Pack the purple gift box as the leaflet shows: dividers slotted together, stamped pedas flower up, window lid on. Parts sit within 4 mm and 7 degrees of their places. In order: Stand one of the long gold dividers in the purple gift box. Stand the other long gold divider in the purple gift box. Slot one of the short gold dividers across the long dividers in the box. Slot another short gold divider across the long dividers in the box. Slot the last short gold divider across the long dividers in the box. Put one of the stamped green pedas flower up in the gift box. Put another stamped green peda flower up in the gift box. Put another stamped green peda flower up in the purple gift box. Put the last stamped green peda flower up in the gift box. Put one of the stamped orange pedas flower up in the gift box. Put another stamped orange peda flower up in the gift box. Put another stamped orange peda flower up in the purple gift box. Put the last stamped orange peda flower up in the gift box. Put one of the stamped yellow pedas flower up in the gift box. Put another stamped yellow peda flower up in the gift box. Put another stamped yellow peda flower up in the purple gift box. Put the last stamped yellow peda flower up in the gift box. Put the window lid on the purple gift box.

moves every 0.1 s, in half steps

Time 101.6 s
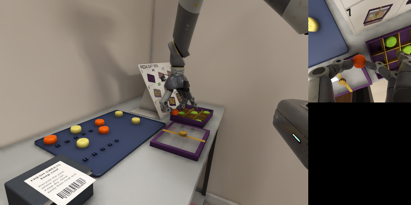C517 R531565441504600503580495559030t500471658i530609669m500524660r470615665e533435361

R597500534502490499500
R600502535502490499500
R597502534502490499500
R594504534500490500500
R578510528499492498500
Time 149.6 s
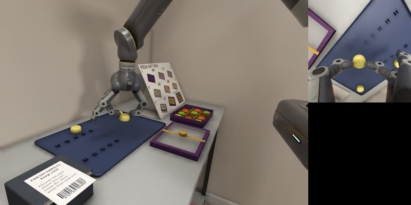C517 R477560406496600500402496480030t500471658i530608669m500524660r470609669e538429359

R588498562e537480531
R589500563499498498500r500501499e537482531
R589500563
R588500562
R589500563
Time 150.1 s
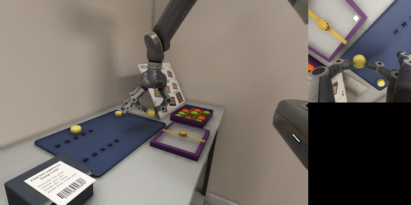C517 R502561423497600499402496479030t500471658i530609668m500524660r470610668e549424368

R588500564502498499500
R589500563
R589500563
R589500563499498498500
R588500562
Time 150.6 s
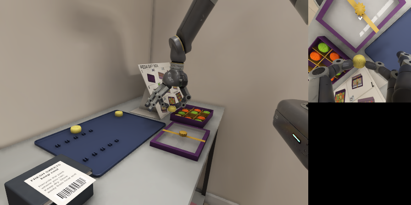C517 R527561441497600499403497477030t500471658i530609668m500524660r470610668e559422378

R588502562
R588504562502500499500
R588508562
R585516559
R565526548500498500500e516522539
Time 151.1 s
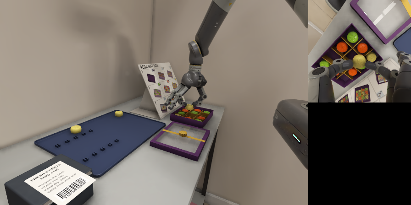C517 R550563457497600499403497477030t500471658i530609668m500524660r470610668e569424388

R544532531e505522533
R522520515
R505506504
hold
hold
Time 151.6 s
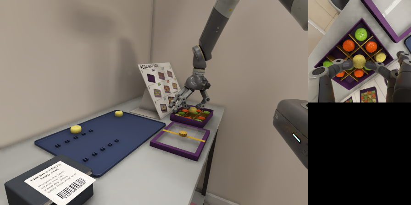C517 R554567460497600499403497476030t500471658i530609668m500524660r470610668e570428393

hold
R500516500
R498532501
R498536501
R500530500i500501500m500498499
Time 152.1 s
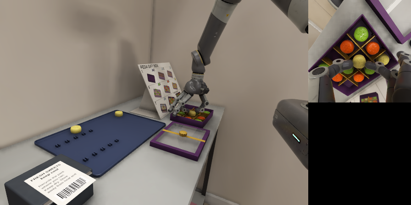C517 R554574461497600499403497476030t500471658i530609668m500524660r470610668e569430396

R500516500t500501500m500499500
R500506500t500499500i500499500m500501500
Rt500497500i500499500m500502500
Rt500498500i500503498m500504500r500503498
Rt500499500i500510494m500503500r500509494
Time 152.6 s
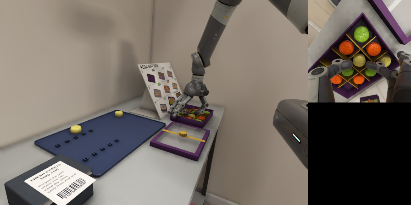C517 R554575461497600499403497476034t500469658i530611667m500527660r470611667e568432397

Ri500510493r500511492
R498496497i500509493r500510492
R485478488500498500500i500505495r500507495
R469462475500494500500t500498500i500508493m500503500
R447462456500490500500i500508493r500502498
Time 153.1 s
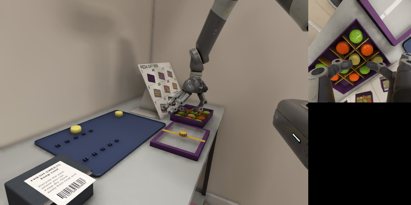C517 R549569457497600500404497473037t500469658i530621661m500529660r470624658e568428393

R427474443500488500500i500505496r500501499
R417486435500488500500i500502498
R414492432500488500500
R415496436499486498500
R414500439499486498500i500501499
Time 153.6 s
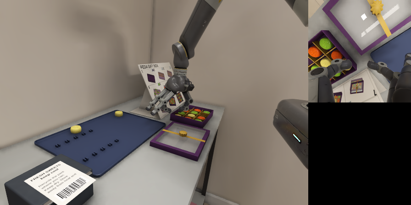C517 R526566439498600499408498461040t500468658i530624657m500531660r470625657e560424382

R409502442498488501500
R407500446498488501500
R406498452500488500500e457512471
R404500456500488500500e455516472
R400500458499488503500
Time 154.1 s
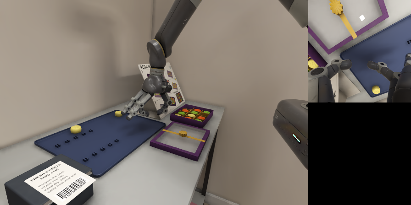C517 R500566425498600499413497451040t500467658i530625657m500531660r470625657e549427374

R401500462499490503500
R400500465500490500500
R399500466500488500500
R396500470501490502500
R398500476501490502500
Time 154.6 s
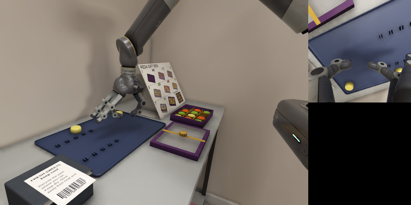C517 R472566417498600498418497443040t500467658i530625657m500531660r470625657e537436371

R396500477498490501500
R395500478498490501500
R396500477501492502500
R398502476501492502500
R401504477499490503500
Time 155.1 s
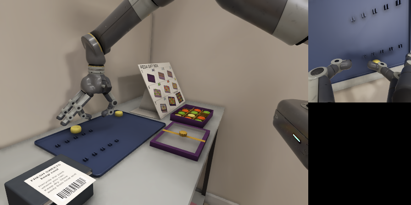C517 R443567410498600498423497436040t500467658i530625657m500531660r470625657e523452369

R403508480499490503500
R419512482501492502500
R438516486501494502500
R464512493
R487506499
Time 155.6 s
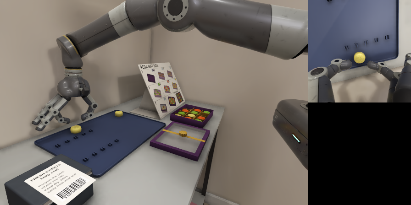C517 R426570407498600498427497432040t500467658i530625657m500531660r470625657e514473369

R498500501
hold
hold
hold
R498516501500498500500t500501500m500498499
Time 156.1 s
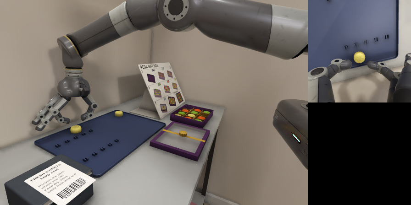C517 R426570407498600498427497431040t500467658i530625657m500531660r470625657e514473369

R497532499500496500500t500503499i500495504m500495498r500495504
R498538501500496500500t500505500i500499500m500495500r500500501
R498530501t500505500i500501499m500496500
R500518500m500496501
R500508500t500503500m500495500
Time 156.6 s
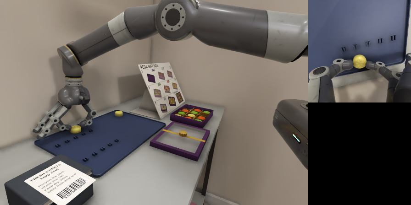C517 R426578407498600497429497430030t500472658i530625657m500526660r470624658e513479370

Rt500499500m500499500
Rt500501499i500496504m500496498r500497503
Rt500502498i500493506m500494497r500493506
Ri500493506m500495498
R503496501t500503499i500492506m500494498r500492506
